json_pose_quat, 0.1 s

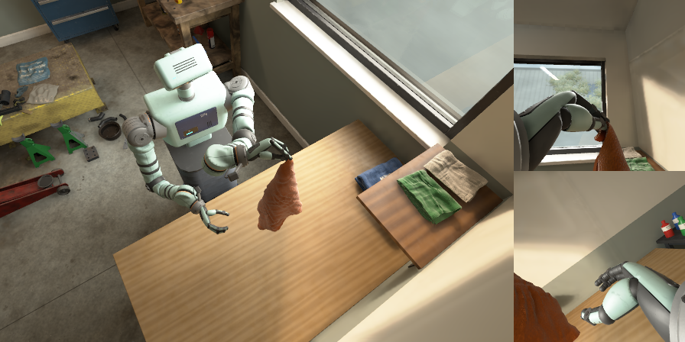R 513 -84 285, 52 84 -14, 85 -53 0, 43, tips 13 12 105, 18 67 105, 3 67 105. L 562 118 678, 67 65 -36, 32 -69 -65, 0, tips 13 -39 105, 18 -45 106, 2 -39 104. Base. Camera 864 -174 1342, -41 26 -88, 49 87 3
{"right": {"position": [0.513, -0.084, 0.285], "rotation": [0.319, -0.660, -0.366, -0.573], "gripper": 0.043, "thumb": [0.013, 0.012, 0.105], "index": [0.018, 0.067, 0.105], "middle": [0.003, 0.067, 0.105]}, "left": {"position": [0.562, 0.118, 0.678], "rotation": [0.392, -0.825, -0.002, -0.407], "gripper": 0.000, "thumb": [0.013, -0.039, 0.105], "index": [0.018, -0.045, 0.106], "middle": [0.002, -0.039, 0.104]}, "base": [0.000, 0.000, 0.000]}

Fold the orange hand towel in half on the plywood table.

{"right": {"position": [0.512, -0.084, 0.285], "thumb": [0.013, 0.011, 0.105], "middle": [0.004, 0.067, 0.105]}, "left": {"thumb": [0.017, -0.069, 0.090], "index": [0.016, -0.022, 0.095], "middle": [0.004, -0.033, 0.100]}}
